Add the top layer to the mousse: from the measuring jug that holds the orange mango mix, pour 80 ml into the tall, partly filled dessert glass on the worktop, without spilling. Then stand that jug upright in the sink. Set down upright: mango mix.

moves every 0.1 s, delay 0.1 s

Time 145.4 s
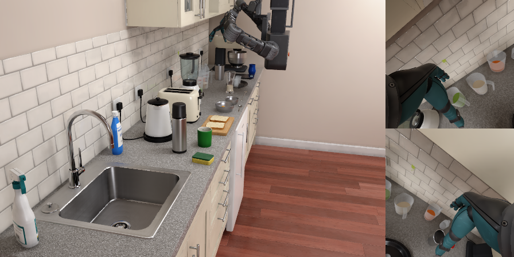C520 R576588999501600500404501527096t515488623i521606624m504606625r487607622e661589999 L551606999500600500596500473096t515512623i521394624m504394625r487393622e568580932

hold
L503504499
L508509498
L513517496
L518523495
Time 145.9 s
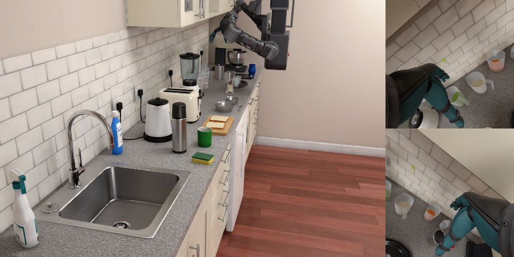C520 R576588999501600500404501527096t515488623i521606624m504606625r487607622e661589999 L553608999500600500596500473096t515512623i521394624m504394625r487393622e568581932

L523528494
L526531494
L525531493
L524530494e499505497
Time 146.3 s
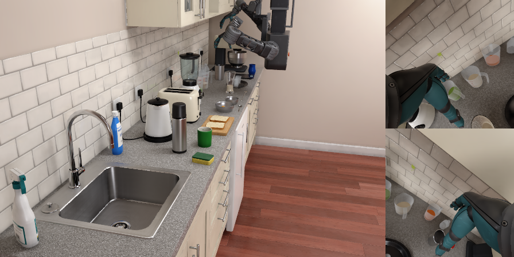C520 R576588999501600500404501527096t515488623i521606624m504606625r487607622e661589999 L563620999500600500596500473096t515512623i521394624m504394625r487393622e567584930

L522526495
L519523495
L516520496
L514517496
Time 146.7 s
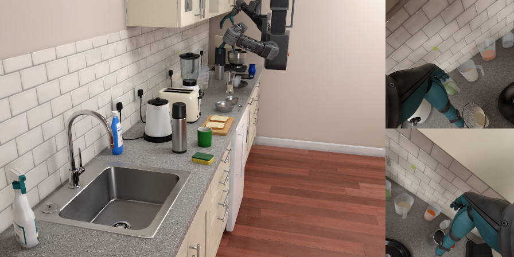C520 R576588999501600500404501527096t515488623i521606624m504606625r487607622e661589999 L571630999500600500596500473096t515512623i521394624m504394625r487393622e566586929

L509512498
L504505499
hold
hold
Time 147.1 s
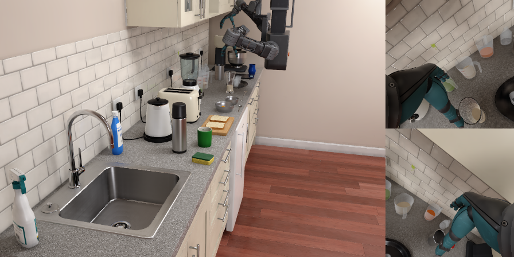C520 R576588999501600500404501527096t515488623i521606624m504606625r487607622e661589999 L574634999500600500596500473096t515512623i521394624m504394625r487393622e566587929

L500500500
B500500496
B500500485
B500500470
B500500455
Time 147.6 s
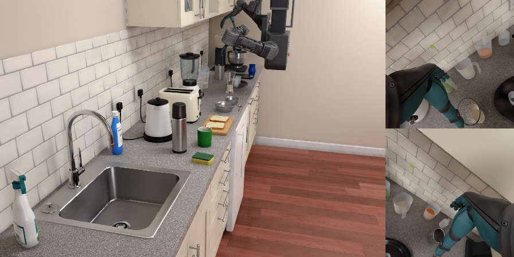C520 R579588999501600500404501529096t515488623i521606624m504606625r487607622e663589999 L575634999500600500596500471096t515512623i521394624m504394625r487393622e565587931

B500500443
B500500433
B500500426
B500500422
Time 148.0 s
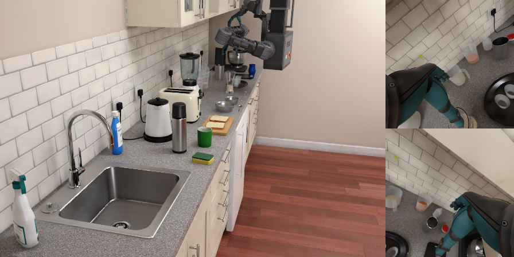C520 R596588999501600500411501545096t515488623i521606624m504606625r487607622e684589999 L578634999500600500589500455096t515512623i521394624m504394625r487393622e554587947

B500500422
B500500426
B500500432
B500500442
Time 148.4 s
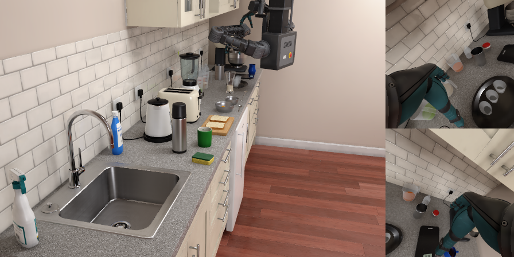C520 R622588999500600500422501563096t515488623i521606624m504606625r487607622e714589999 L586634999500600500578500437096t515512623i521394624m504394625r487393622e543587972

B500500454
B500500469
B500500484
hold
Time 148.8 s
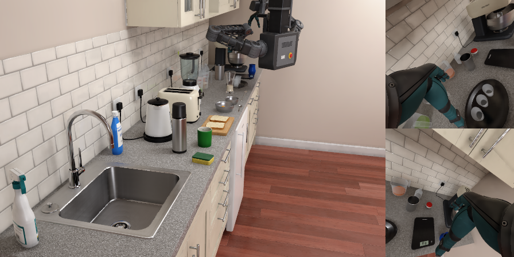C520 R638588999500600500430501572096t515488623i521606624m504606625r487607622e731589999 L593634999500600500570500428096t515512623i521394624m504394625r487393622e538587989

hold
B500500500
Lt500502500i500497499m500499500
Lt500508496i500490495m500494497r500497499
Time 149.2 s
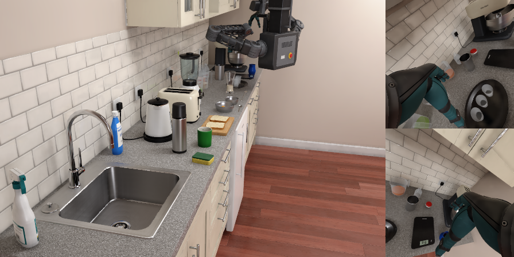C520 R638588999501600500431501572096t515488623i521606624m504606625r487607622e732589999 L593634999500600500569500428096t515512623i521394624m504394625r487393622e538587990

Lt500516491i500484490m500490493r500492495
Lt501519487i500482487m500482487r500482488
Lt502516488i500485487m500482487r500481486
Lt499509492
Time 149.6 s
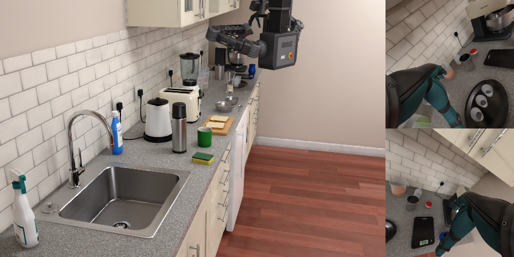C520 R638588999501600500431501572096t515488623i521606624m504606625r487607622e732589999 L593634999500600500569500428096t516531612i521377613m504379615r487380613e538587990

Li500496496m500494495r500493494
Lt497501499
Lt500500499
L495502504500498500500
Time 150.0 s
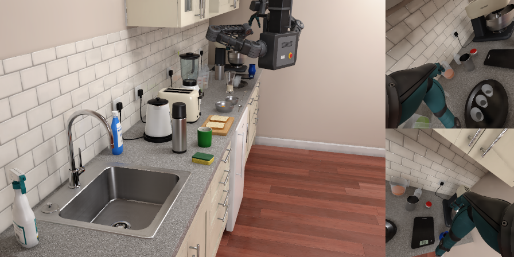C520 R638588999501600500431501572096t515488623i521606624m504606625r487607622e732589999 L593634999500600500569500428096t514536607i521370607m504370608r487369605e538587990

L488504509500495500500
L480507516500491500500
L472509521500488500500
L465511526500485500500
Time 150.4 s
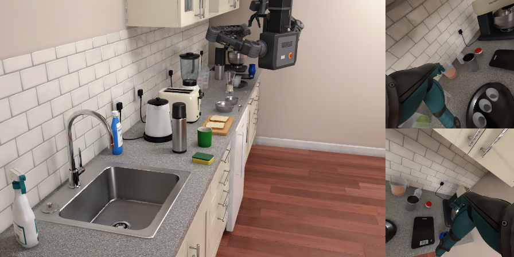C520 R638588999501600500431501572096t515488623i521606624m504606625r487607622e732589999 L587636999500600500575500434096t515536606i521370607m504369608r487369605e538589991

L459513530500483500500e501506512
L457514532500482501500e503505516
L456514532500482501500e504506518
L456514532501481500500e504508519
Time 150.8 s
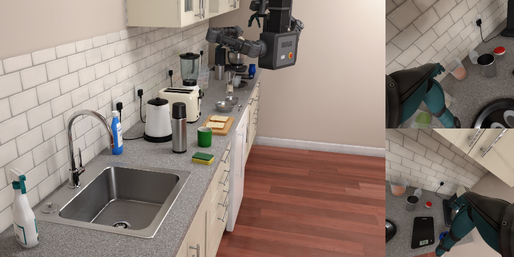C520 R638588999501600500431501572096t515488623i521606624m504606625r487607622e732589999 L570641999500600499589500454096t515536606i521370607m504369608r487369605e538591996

L456514532501481500500e505509521
L456515533500481501500e507509524
L456515533500482501500e510509528
L457514532501482501500e511511529
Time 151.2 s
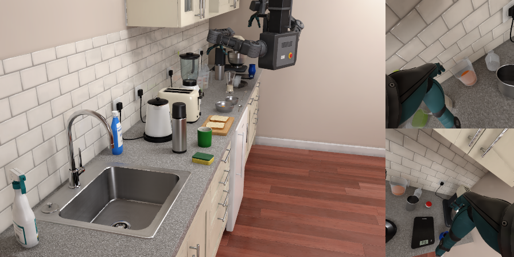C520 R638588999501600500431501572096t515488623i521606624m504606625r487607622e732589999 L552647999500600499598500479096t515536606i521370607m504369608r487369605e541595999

L458513532501482500500e514510531
L460513530501483500500
L462512528501484501500
L467512525500486501500
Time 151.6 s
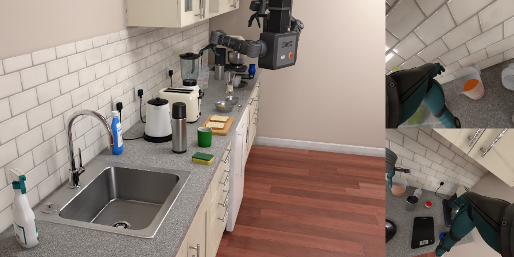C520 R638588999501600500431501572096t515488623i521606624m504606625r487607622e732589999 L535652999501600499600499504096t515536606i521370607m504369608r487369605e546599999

L471510523500487501500
L475508520501489500500
L479507517501491500500
L483505514501493501500
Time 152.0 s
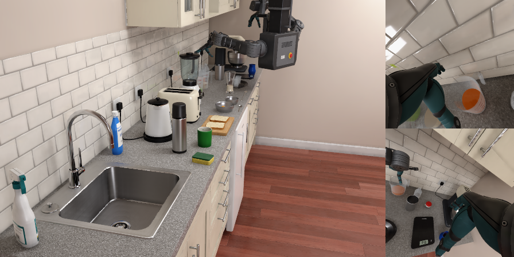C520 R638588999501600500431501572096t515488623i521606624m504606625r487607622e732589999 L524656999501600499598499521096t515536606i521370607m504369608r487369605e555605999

L487505511500494501500
L492503506
hold
L499500500
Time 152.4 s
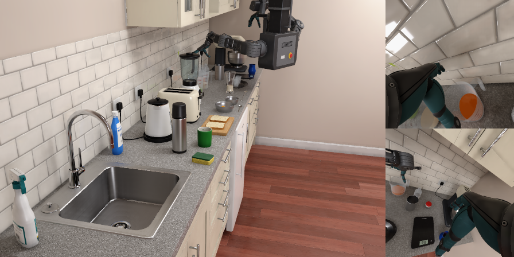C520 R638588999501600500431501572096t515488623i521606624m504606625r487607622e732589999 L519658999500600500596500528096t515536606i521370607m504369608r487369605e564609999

hold
Lt500498502i500503502m500503502r500503502
L500506501t500496505i500505504m500505504r500505505
L499515501i500505504m500505504r500505504e500513500
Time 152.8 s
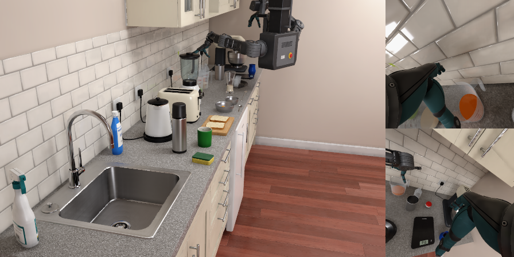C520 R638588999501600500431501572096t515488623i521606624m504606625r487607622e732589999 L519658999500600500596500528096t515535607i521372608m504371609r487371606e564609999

L499524501t500497504i500504504m500504504r500505504
L499530501t500497503i500504504m500504504r500506504
L499530501t500496502i500504504m500505504r500505504
L499527501t500497502i500506504m500505504r500504504
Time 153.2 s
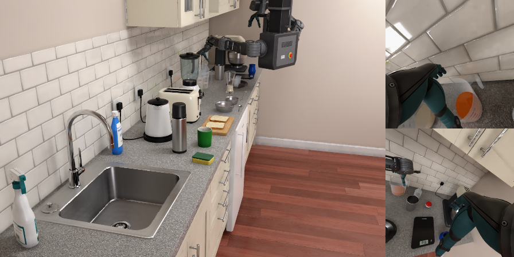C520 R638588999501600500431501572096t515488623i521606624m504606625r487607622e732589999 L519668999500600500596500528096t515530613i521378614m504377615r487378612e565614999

L499521501t500497502i500507505m500505504r500504503
L499517501501499500500t500498501i500506504m500505503r500506504
L500511501t500497501i500506503m500506503r500506504
Lt500496502i500501500m500505503r500505503
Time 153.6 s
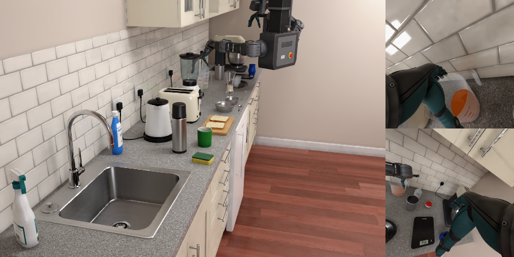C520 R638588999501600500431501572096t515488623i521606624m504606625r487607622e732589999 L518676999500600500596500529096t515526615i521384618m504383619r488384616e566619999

Lt500496503m500504503r500506503
Lt500496503m500504503r500506503
Lt500495503m500500499r500501500
Lr500498499
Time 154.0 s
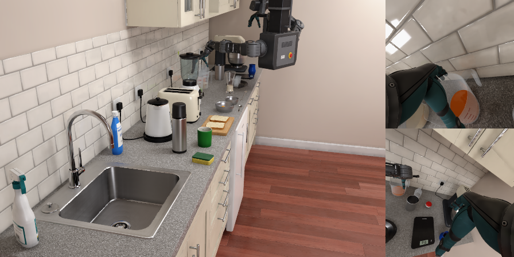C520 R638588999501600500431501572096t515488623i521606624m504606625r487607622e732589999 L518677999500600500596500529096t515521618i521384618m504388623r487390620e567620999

Lt500498500i500502501m500503501r501500500
Lt500482504i500511504m500509503r500502501
Lt501465506i499520507m500515504r500505502
Lt501456504i499524506m500517503r500507502
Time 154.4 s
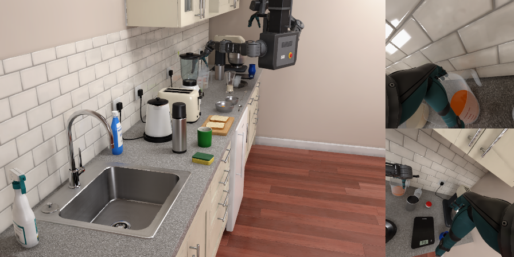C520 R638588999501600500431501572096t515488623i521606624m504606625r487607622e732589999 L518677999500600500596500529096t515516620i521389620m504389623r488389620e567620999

Li499522505r501508502
Lt500458503m501517502
hold
Lt498458503
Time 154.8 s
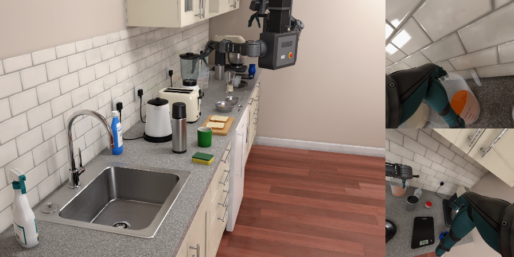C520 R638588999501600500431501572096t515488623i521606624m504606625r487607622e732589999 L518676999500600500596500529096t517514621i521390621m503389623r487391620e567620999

hold
hold
L499496499
L499491499499502499500t497459502
